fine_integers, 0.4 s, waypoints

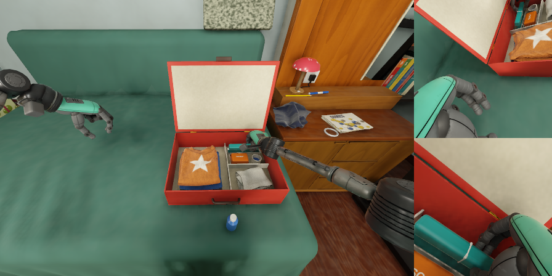R 759 -212 60, 32 3 -95, 95 4 32, 22, tips 15 28 124, 23 65 125, 6 65 125, -10 43 56, -22 42 51. L 619 360 269, 1 0 -100, -69 73 -1, 34, tips 15 -23 125, 24 -71 125, 7 -72 126, -10 -40 66, -22 -39 59. Base. Head 0 27. Camera 207 0 622, 73 0 -68, 0 -100 0
75920,-21181,6029,20037,21008,3598,2155,1463,2846,12414,2332,6509,12469,614,6493,12470,-988,4328,5597,-2196,4201,5051,61924,35973,26882,-11589,29088,-23,3363,1463,-2286,12456,2386,-7124,12519,658,-7173,12553,-1016,-4041,6567,-2164,-3901,5908,0,0,0,-9,4788

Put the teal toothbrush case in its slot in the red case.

76212,-21303,5632,19443,20706,4400,779,1537,4043,12117,2304,6029,12384,567,5895,12288,-1004,4308,5587,-2145,4160,5078,61923,35966,26947,-11619,29150,25,3368,1476,-2263,12458,2382,-7117,12518,655,-7168,12548,-1030,-4053,6479,-2141,-3903,5920,-6,25,2,-9,4791
